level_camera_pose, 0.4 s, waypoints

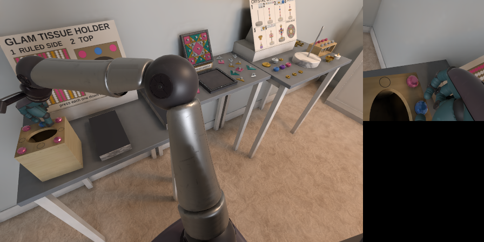R -460 430 413, 0 100 0, -94 0 35, 14, tips 18 26 107, 18 67 108, 7 45 66, -10 41 59, -22 40 53. Base. Camera 578, 0 71 71, 100 0 0
R385607353500600500406500535014t500500500i500500500m500500500r500500500l500500500 B500500500

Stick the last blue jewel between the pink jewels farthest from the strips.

R395598361501600502408500540014t499500500i499501500m500499508r500498505l501498504
